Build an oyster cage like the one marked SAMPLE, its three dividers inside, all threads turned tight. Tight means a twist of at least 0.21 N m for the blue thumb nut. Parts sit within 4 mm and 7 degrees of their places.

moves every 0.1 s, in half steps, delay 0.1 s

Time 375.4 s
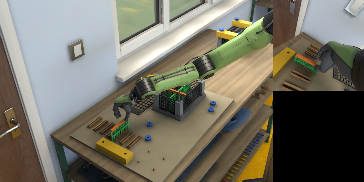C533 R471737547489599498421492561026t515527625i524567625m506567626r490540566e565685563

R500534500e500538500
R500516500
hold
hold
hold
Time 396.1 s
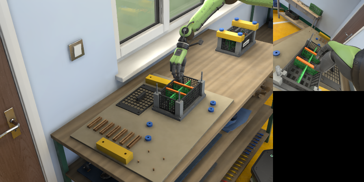C533 R544723614502599489441493420022t514528625i523565625m507566625r490540566e609633659

B527500499
B542500499
B551500499
B554500499
B549500499
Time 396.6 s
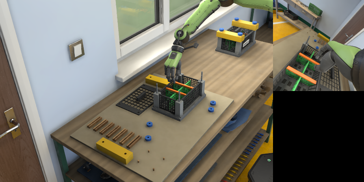C533 R532723600502599489441492420022t514528625i523565625m507566625r490540566e596633643

B538500499
B522500500
hold
hold
hold
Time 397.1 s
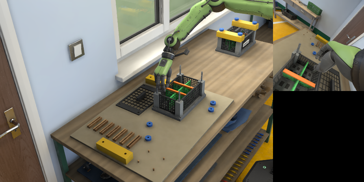C533 R523723590502599489441493420022t514528625i523565625m507566625r490540566e589633635

hold
hold
R492490492498500501500t501496500i500504500m500504500
R486476490492500506500t501493500i500507500m500507500
R474464496489502512500
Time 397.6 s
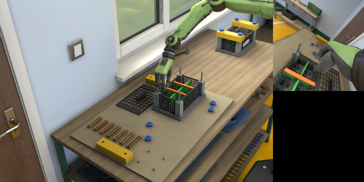C533 R523721589501599488441491420026t515526625i523567625m507568625r490540566e590633635

R462462505488508516500t500497500
R454474522489514518500
R454488538489522518500
R455498549489526518500
R457502551491530518500
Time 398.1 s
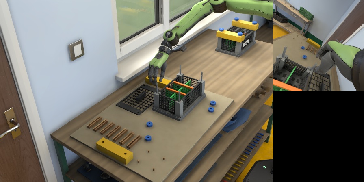C533 R512715594485597479434474429036t515521625i524572625m507572625r490540566e593639642

R457506551491530518500
R457506551492532517500
R457508551490534516500
R459506550490536516500
R462510548490538514500
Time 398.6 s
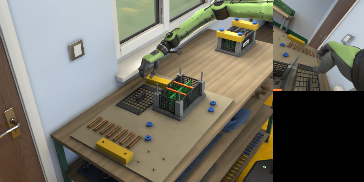C533 R499716608465591479422459453036t515521625i524572625m507572625r490540566e598652646

R462508546491538512500
R461512542491538512500
R462512538491538510500
R465512535492538508500
R466510531492540506500
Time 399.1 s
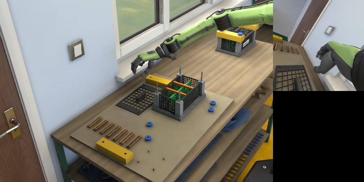C533 R489718620449585486416448485036t515521625i524572625m507572625r490540566e601665643

R469510525493540502500
R471510520496540501500
R474508514497540497500
R477506509498540493500
R483502504501538488500
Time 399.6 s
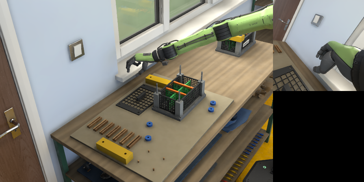C533 R482721626447585501417448518036t515521625i523572625m507572625r490540566e598675631

R490500500500534484500
R495496495498532481500
R502494490499530477500
R510490486498526473500
R515490481497524470500
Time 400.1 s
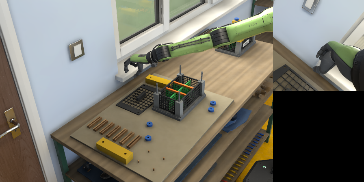C533 R481722625465593513418463543036t515521625i524572625m507572625r490540566e591674616

R522486479495522468500
R527486476492518467500
R529484474492514467500
R531486475491512469500
R528488480494508476500
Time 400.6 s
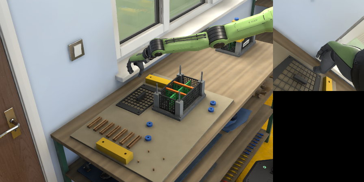C533 R488719619495599510420490558036t515521625i524572625m507572625r490540566e584665604

R520490486494504482500
R512494493
hold
R502500500500500500500
hold
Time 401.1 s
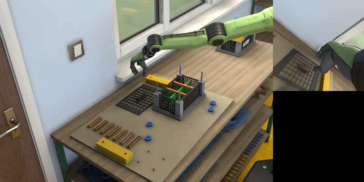C533 R492717616506600507421501561036t515521625i524572625m507572625r490540566e583662602

hold
R500504500e500510502
R500518500e500522502
R500532500e500536500
R500544500e500544500
R500554500e500548498
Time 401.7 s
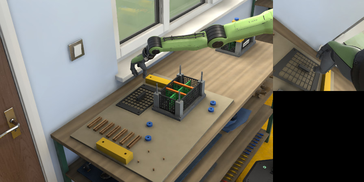C533 R492722616506600507421500561036t515521625i524572625m507572625r490540566e583668602

R500556500e500550498
R500548498e500548500
R500546498e500548500
R500548500e500548500
R500548500e500548500
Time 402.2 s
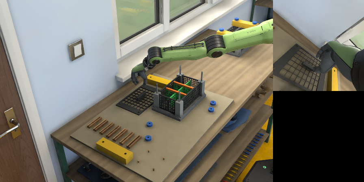C533 R492736616506600507421500561036t515521625i524572625m507572625r490540566e583681602

R500546500e500548500
R500546500e500548500
R502544500e500546500
R500542500e500544500
R500536500e500544502
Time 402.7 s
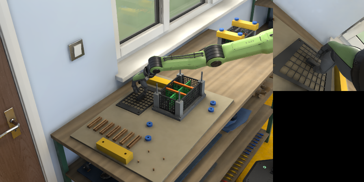C533 R492748616506600507421500561036t515521625i524572625m507572625r490540566e583693602

R500526500e500536502
R500510500e500518502
hold
hold
hold
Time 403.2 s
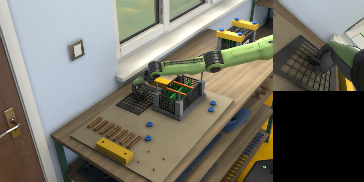C533 R492752617506600507421500561036t515521625i524572625m507572625r490540566e583698603

hold
Rt500505500i500497500m500497500
Rt500507500i500495500m500495500
Ri500495500m500495500
Rt500505500i500495500m500495500
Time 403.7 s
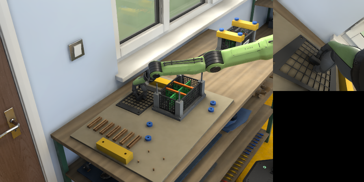C533 R492752616506600507421500561027t515527625i524568625m507569625r490540566e583698602

Rt500505500i500495500m500495500
Ri500495500m500495500
Rt500505500i500495500m500495500
Rt500505500i500495500m500495500
Rt500505500i500495500m500495500
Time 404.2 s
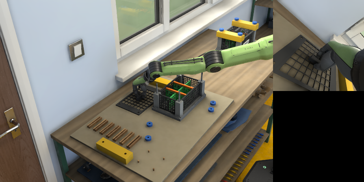C533 R492753616506600507421500561013t515533625i524561626m507561625r490540566e583698602

Rt500501500i500499500m500499500
Rt500508497i499496498m499497498r500500499
Rt501516494i499492497m499493496r500500497
Rt502521491i498490496m499490495
Rt502520492r500500497
Ri498490496r500500497
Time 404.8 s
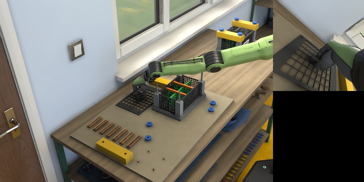C533 R492753616506600507421500561009t515535624i523559625m506559625r490540563e583698602

hold
Rr500500497
hold
R500494500r500501497
R500486500e500488500
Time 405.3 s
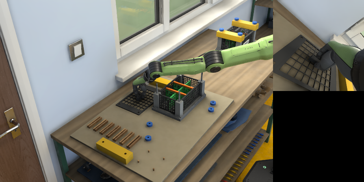C533 R492752616506600507421500561009t515535624i523559625m506559625r490541558e583698602

R502476500e500476500
R502466499r500501499e500466500
R502458499e500460500
R502448499e500456502
R502440500t502519493r500501499e500452502
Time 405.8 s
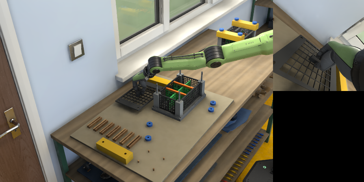C533 R492743616506600507421500561009t515535624i524559625m506559625r490542557e583689603

R502444500e500452502
R502448500e500452500
R502452500e500454500
R502454500e500454500
R502452500e500454500
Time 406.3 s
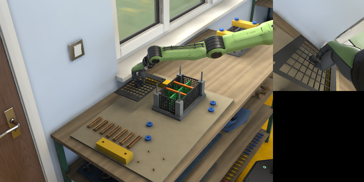C533 R492730617506600507421500561009t515535624i524559625m506559625r490543556e583676603

R502450499e500454500
R502450499e500454500
R502452499e500456500
R502454500e500454500
R502454500e500454500
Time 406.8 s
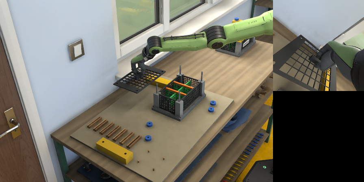C533 R492717616506600507421501561009t515535624i524559625m506559625r490543556e583663603

R502450500e500454500
R502448499e500454500
R502450500e500454500
R502454500e500454500
R502452500e500454500
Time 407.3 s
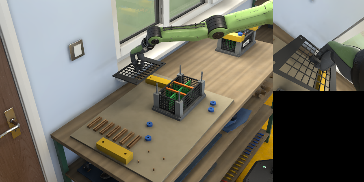C533 R492705617506600507421500561009t515535624i524559625m506559625r490543556e583651603

R502450499e500454500
R502452499e500456500
R502460500e500456500
R502470500e500462498
R502480500e500476498
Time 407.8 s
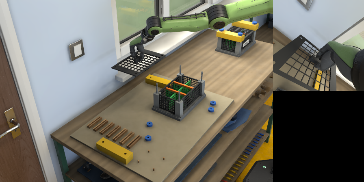C533 R492694617506600507421500561009t515535624i524559625m506559625r490543556e583639603

R500490498
hold
hold
hold
hold
R502496500 B497500500
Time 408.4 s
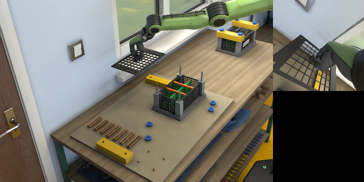C533 R492693616506600507421501561009t515535624i524559625m506559625r490543556e583638602

B487500500
B472500500
B457500500
B448500499
B446500499
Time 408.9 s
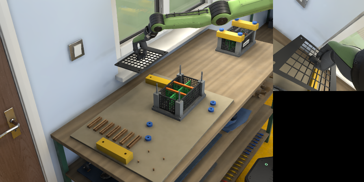C533 R500693626506600507421501561009t515535624i524559625m506559625r490543556e593638615

B453500500
B465500500
B481500500
hold
hold
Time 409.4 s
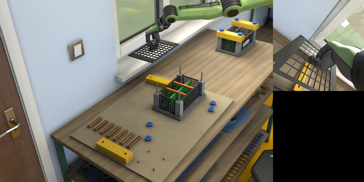C533 R512693642506600507421501561009t515535624i524559625m506559625r490543556e603638627

hold
hold
hold
R511508480500502500500
R518520453500504498500
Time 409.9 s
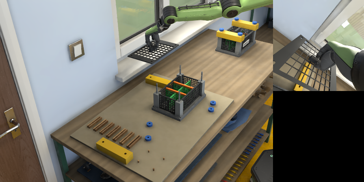C533 R512693641506600507421500561009t515535624i524559625m506559625r490543556e603639627

R530532429502504499500
R542534422504504499500
R555536419
R562534422502502500500
R567534426
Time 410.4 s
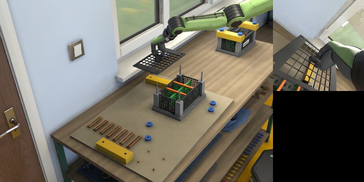C533 R522701622507599509423499564009t515535624i524559625m506559625r490543556e610655626

R568532430500498500500
R567528438500496502500
R565522446498494501500
R553516459
R536510472
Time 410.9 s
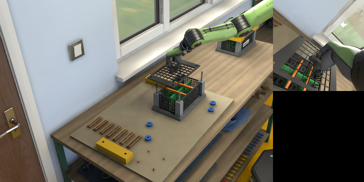C533 R539709606505600509421498561009t515535624i524559625m506559625r490543556e619667629

R518506484498498500500
hold
hold
hold
hold
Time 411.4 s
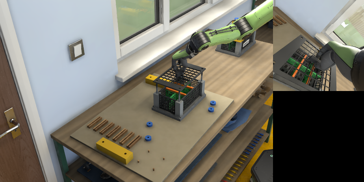C533 R543710604505600508421499561009t515535624i524559625m506559625r490543556e621668629

hold
R500498498
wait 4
R500500500
R500502500
R500504498e499506498
R500506498t501519493i498489496e499508498
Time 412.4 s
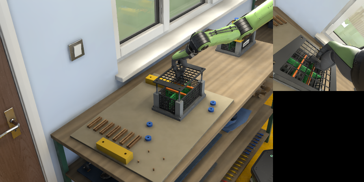C533 R543711603505600508421499561009t515535624i524559625m506559625r490543556e620669629

R500506500e499510498
R500506500e498508500
R500508500e500508500
R500508500e500508498
R502508500e500508498
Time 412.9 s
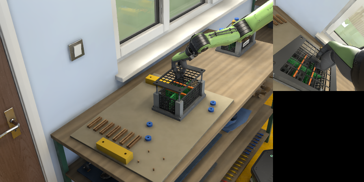C533 R542713603505600508421499561009t515535624i523559625m506559625r490543556e620671629

R502506499e500508498
R502506499e500508498
R500504500
R500502500
hold
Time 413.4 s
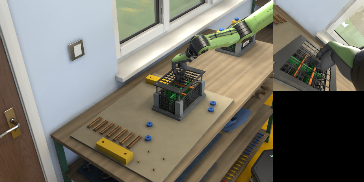C533 R543715603505600508421499561009t515535624i523559625m506559625r490543556e620673629

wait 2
R500510500e499514498
R500528500e499530498
R500542498e499542498
R500546498e500544498
R500542498e499544498
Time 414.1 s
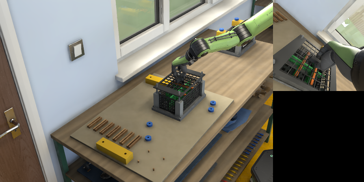C533 R543721603505600508421499561009t515535624i523559625m506559625r490543556e621680629

R500528500e498534500
R500510500
hold
hold
hold
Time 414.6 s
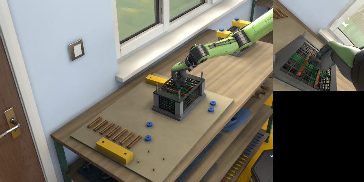C533 R542726603505600508421499561009t515535624i523559625m506559625r490543556e620685629

hold
hold
R500502498
R500504498
R500504500e499506498
R500504500
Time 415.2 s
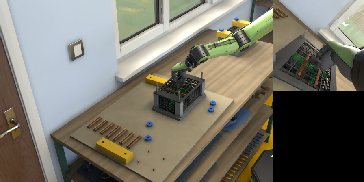C533 R543727603505600508421499561009t515535624i523559625m506559625r490543556e620685629

R500504500
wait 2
Rt501512496i499493497m500494497
Rt500503499i500498499m500498499
Rt500499500i500501500m500501500
Rt500498500i500502500m500502500
Rt500497500i500504500m500504500
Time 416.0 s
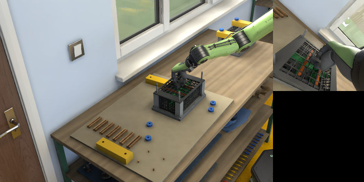C533 R543727603505600508421499561012t515533624i523561625m506561625r490543556e620686629

Rt500494500i500505500m500505500r500500501
Ri500505500m500505500r500499505
Rr500497506
Rr500498507
Rr500499505
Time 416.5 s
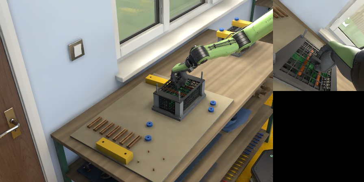C533 R543728603505600508420499561024t514528624i523566625m506567625r490540562e620686629

Rr500500504
hold
hold
R500498500
R500486500e499490498
R500470498e499474498
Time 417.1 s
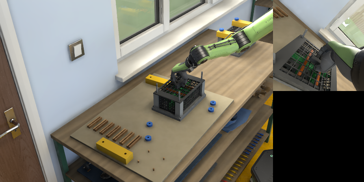C533 R543727603505600508421499561024t514527624i523567625m506567625r490540566e620685629

R502460499e500462498
R502464500e500462498
R502478500e500474500
hold
hold
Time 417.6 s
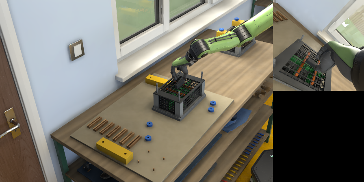C533 R543720603505600508421499561024t514527624i523567625m506567625r490540566e620678629

hold
hold
hold
R486496517502496507500t501491500i500509500m500509500
R469492536505490514500t501482500i500517500m500517500
R453490559509484521500t500481500i500519500m500519500
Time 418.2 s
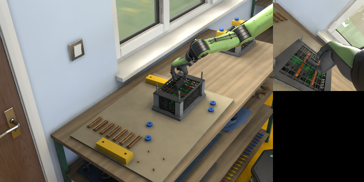C533 R541719605502600509419496559034t515523624i523572625m506572625r490540566e620677632

R443486573510480525500
R441488580514476528500
R443490583514472528500
R452502581514466526500
R465510576513462522500
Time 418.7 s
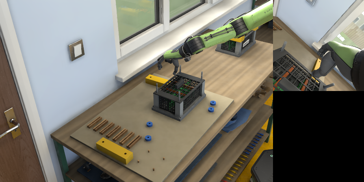C533 R525717625477596517412472539066t515507624i523587625m506588625r490540566e621671650

R482516568512458517500
R492512560513454513500
R497502547512452509500
R497490538511450505500
R494478532510450502500
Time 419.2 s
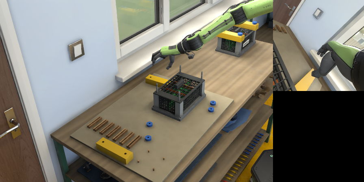C533 R520719641458590515409458498066t515506624i523587625m506588625r490540566e624658668

R493470527511450498500
R495462521512452493500
R496458517513452489500
R497456514516454485500
R497452512516456483500
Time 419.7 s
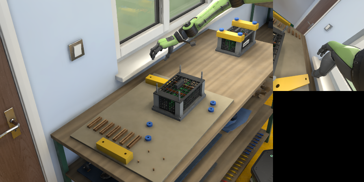C533 R519710647458591506418465455066t515506624i523587625m506588625r490540566e618636672

R498448510519458480500
R500448508520460478500
R503450505522464477500
R503452503520470478500
R504460499517478481500
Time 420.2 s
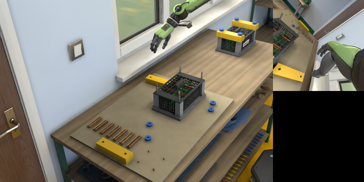C533 R519697650473596510436490424066t515506624i523587625m506588625r490540566e610620661

R504474499512484486500
R502486499508492494500
hold
hold
R500500500500500500500
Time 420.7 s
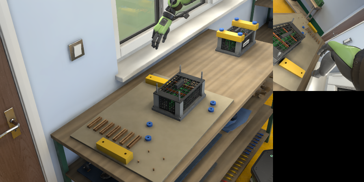C533 R520693650479597515443500418066t515506624i523587625m506588625r490540566e608618657

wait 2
R500502500
R500508500e500510500
R502518500e500520500
R500528500e500530500
R500538500e500538500
R500546500e500544500
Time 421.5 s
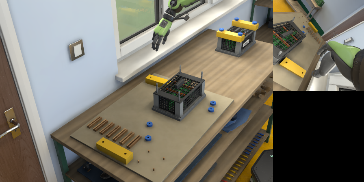C533 R520697650479597515443500418066t515506624i523587625m506588625r490540566e608623657

R500554500e501546502
R500554500e501548502
R498552500e500546502
R498546500e500546500
R498548500e500546500
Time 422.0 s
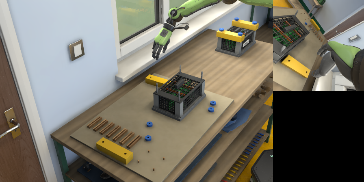C533 R520711650479596515443500418066t515506624i523587625m506588625r490540566e608636657

R498546500e500546500
R498548500e500546500
R498546500e500546500
R498546500e500546500
R498546500e500546500
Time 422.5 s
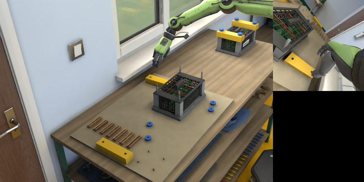C533 R520723650479596515443500418066t515506624i523587625m506588625r490540566e608649657

R498548500e500546500
R500548500e500546500
R500548500e500546500
R498548501e500546500
R498546500e500546500
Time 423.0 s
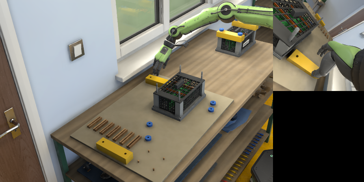C533 R520736649479596515443501418066t515506624i523587625m506588625r490540566e608661657

R498546500e500546500
R498546500e500546500
R498546500e500546500
R500542500e500544500
R500532500e499542498
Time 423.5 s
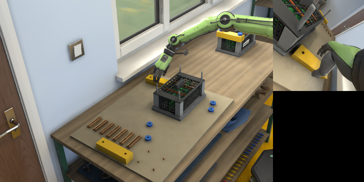C533 R520748649479597515443500418066t515506624i523587625m506588625r490540566e608673657

R500522500e499528498
R500512500e500514500
hold
hold
hold
